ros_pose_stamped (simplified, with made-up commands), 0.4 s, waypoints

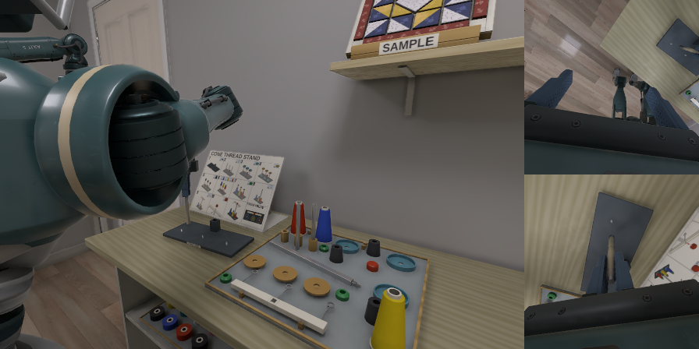R 557 1 964, 0 1 -100, 98 18 0, 12. L 494 308 1231, 0 0 -100, 0 -100 0, 110. Base. Camera -224 -430 1217, 96 20 -22, 20 -98 -1
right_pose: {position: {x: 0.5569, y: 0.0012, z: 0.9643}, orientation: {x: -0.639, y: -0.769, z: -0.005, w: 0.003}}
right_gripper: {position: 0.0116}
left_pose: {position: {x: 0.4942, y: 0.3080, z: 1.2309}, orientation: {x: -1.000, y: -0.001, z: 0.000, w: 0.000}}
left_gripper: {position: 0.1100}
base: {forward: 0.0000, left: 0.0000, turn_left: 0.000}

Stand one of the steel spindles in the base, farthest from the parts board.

right_pose: {position: {x: 0.5559, y: 0.0193, z: 0.9513}, orientation: {x: -0.633, y: -0.774, z: -0.005, w: 0.003}}
right_gripper: {position: 0.0000}
left_pose: {position: {x: 0.4941, y: 0.3078, z: 1.2309}, orientation: {x: -1.000, y: 0.000, z: 0.000, w: 0.000}}
